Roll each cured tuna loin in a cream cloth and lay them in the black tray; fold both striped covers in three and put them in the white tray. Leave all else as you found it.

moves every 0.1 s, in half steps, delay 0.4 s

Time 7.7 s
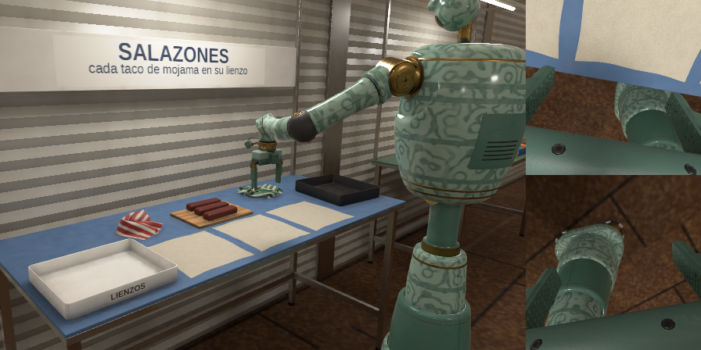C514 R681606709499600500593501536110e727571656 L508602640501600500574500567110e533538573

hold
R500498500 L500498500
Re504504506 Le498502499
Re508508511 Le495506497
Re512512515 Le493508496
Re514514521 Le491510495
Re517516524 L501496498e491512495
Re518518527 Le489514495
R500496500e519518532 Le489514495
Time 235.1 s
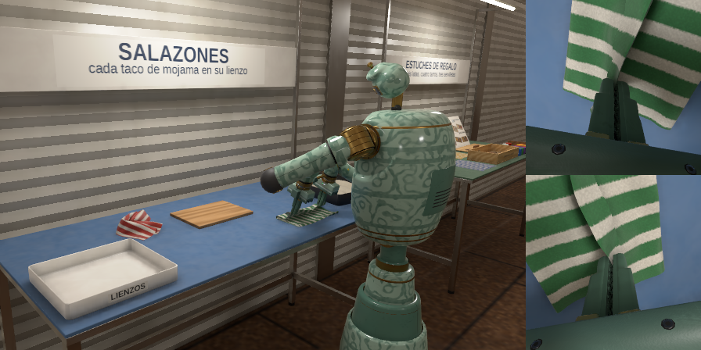C514 R571649728479595521433470568002e648627719 L541649698479595522567530432002e513593625

L503498499
hold
hold
hold
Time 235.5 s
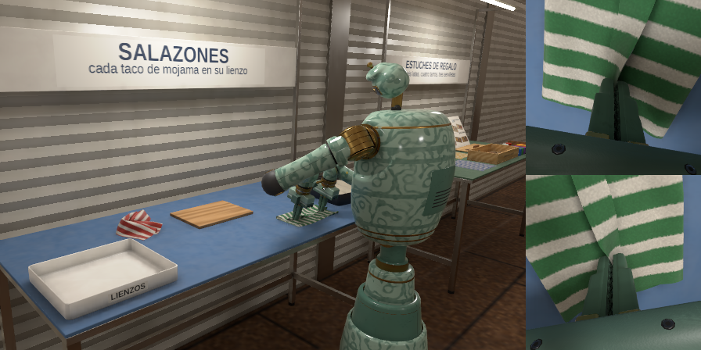C514 R572653727483597518432476570002e648628717 L542654697482597517568525431002e514595625

R499498502
hold
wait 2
R504500497492500494510 L504500497493500492510
R506500496486500488519 L505500494487500486519
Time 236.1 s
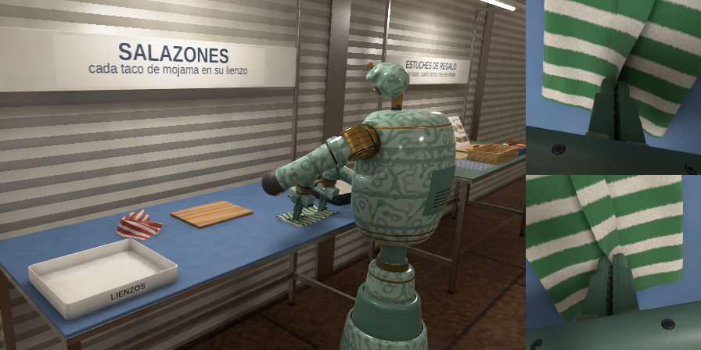C514 R572653727483597518432476570002e648628717 L542654697482597518568525431002e515595625

R507498495485500486500 L507498495485500486500
R508498493485500486511 L508498493485500486511
R509498491483500485500 L510498489486500484500
R509500491485500486500 L511500488486500484500
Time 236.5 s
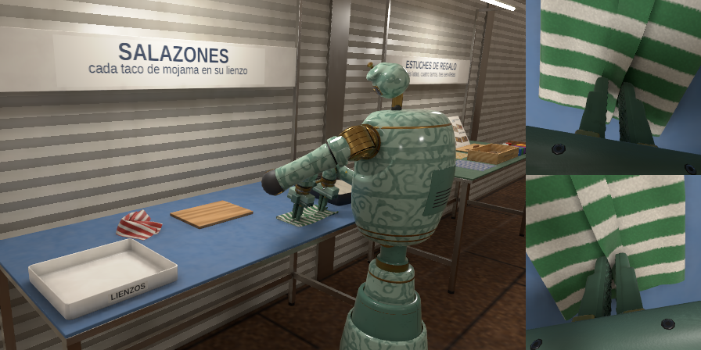C514 R572653727486598514432480570020e648628718 L542654697486598514569520430021e514595625

R509500491489500490500 L510500489489500490500
R509498491496500495500 L509500491496500495500
R511498488497500496500 L510500489496500498500
R514500487497500496500 L514500487496500498500
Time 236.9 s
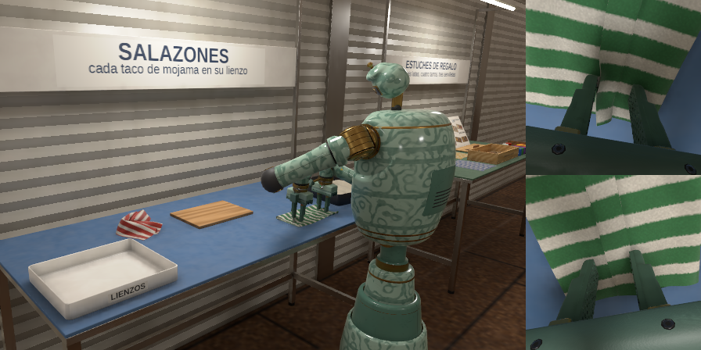C514 R574653725497600502430496572032e644624723 L544654695497600503570504428032e514593628

R514500487 L514500487
R514500485496500498500 L514500485497500496500
R516500481 L516500481
R518502482497500496500 L517500484497500496500
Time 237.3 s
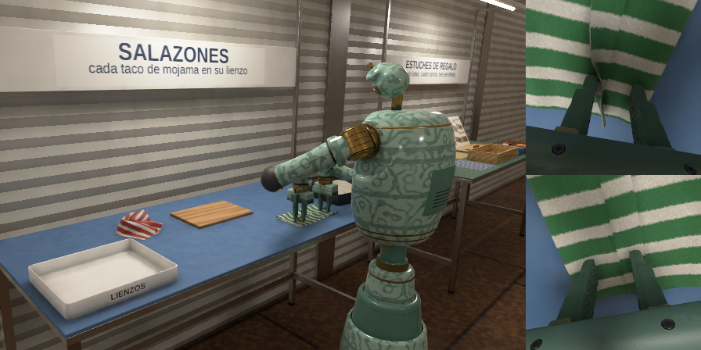C514 R576653723502600499430502572032e643623726 L546654693501600499570498428032e514592628

L512500490
R504500497
hold
hold
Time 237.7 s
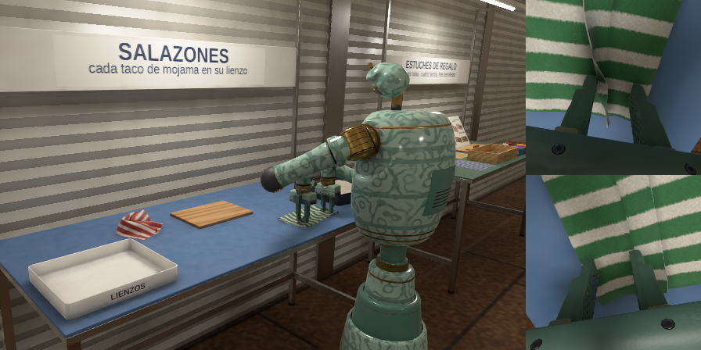C514 R579653720503600497430504572032e646624726 L550654689503600497570496428032e513592627

hold
hold
L503498499
L504494497
